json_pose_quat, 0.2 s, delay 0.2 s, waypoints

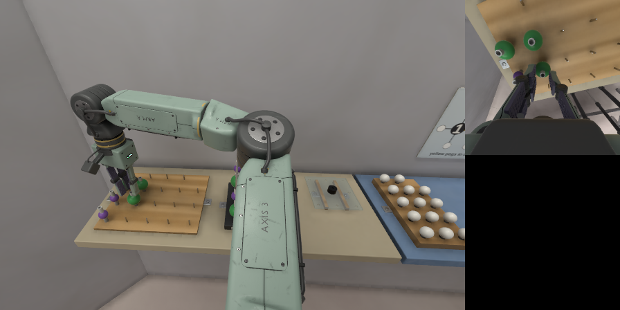R 649 335 79, 0 0 -100, -26 -97 0, 24. Camera 244 8 501, 81 8 -58, 9 -100 0
{"arm": {"position": [0.649, 0.335, 0.079], "rotation": [0.000, 0.992, -0.129, 0.002], "gripper": 0.024}}

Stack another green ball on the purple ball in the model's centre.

{"arm": {"position": [0.650, 0.334, 0.072], "rotation": [-0.001, 0.991, -0.131, -0.001]}}
